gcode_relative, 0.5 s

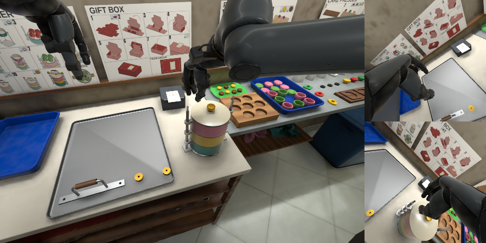R 499 -92 265, 0 1 -100, 94 35 0, 22, tips 17 29 122, 25 67 124, 6 68 124, -13 40 65. L 468 163 378, 0 0 -100, -97 -23 -1, 31, tips 17 -14 123, 26 -78 125, 6 -44 75, -13 -40 66. Base. Head -7 43. Camera 132 -10 512, 72 -9 -69, -12 -99 0

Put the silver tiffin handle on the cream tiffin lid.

T1 G91 G1 X-38.4 Y104.4 Z-21.1 A-0.4 B0.1 C-3.3 S31.9
T1 M100 (ring) 0.0 0.1 -1.1
